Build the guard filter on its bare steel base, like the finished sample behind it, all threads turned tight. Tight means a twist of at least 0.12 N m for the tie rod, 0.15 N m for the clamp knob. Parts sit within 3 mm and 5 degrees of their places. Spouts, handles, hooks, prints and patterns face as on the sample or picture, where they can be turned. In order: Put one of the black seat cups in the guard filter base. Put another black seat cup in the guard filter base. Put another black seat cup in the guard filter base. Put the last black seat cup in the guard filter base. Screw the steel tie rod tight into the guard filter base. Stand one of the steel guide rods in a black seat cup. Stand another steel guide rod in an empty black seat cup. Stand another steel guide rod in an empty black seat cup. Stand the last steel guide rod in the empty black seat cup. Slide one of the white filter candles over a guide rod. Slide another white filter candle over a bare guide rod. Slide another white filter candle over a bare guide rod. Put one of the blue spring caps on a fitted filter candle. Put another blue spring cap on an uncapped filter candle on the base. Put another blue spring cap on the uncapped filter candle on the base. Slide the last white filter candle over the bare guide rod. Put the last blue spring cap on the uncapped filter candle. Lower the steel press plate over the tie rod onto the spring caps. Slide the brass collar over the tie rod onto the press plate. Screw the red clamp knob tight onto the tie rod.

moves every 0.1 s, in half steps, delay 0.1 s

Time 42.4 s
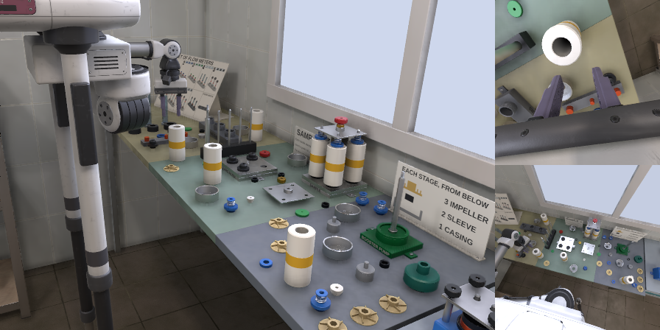C522 R430612644500600499404500471041e361553586

R420548570502474501500
R431566567502476501500
R441578561500480500500
R457580545500486500500
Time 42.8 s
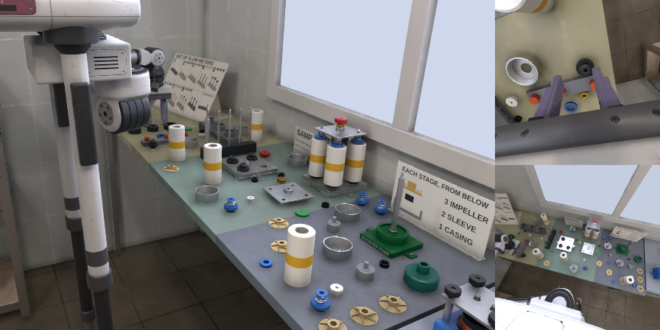C522 R415624657500600499410500456041e359560587

R474574531502490501500
R490558515
R497542505
R500520500
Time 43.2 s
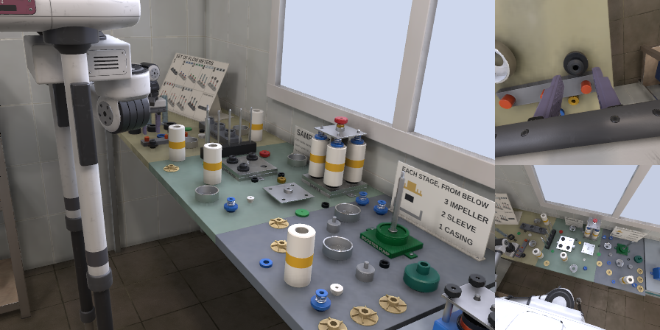C522 R412636662500600500412500452041e360566588

R501508498
hold
hold
hold
R503514499e501512503
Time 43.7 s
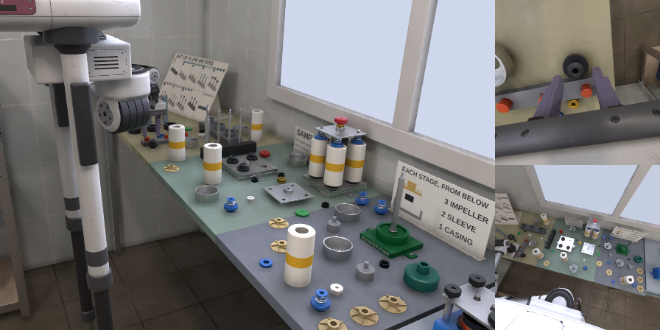C522 R412638661500600500412500452041e360567588

R506528501e503522506
R506538501
R502532501
R501520498
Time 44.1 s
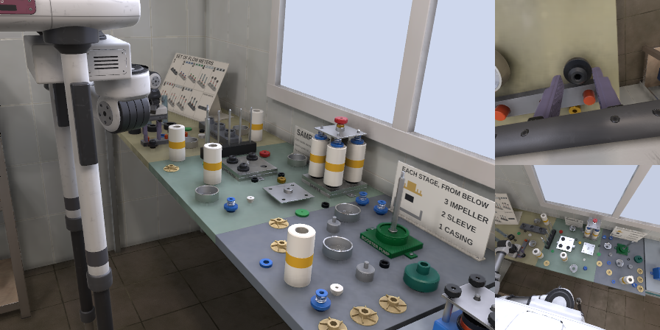C522 R413644661500600500412500452041e360571589

hold
hold
R500500500500500500481
hold
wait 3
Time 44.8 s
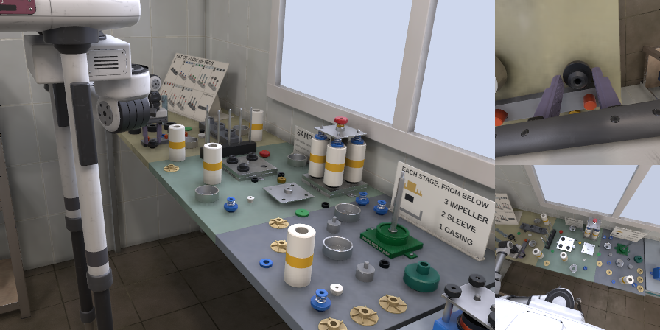C522 R413645661500600500412500452037e360571589

hold
hold
hold
R500486500500500500496
R500472500
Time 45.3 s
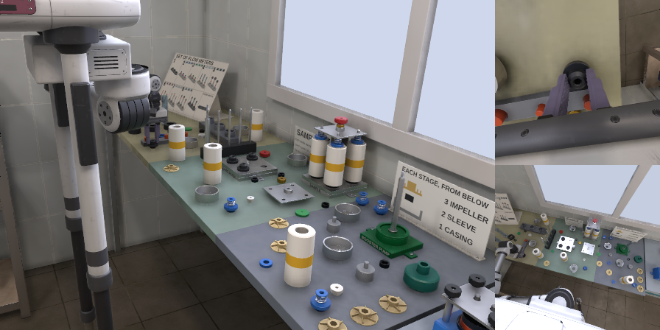C522 R413644661500600500412500452025e360571589

R500456500
R500448500
R500438500
R501430498
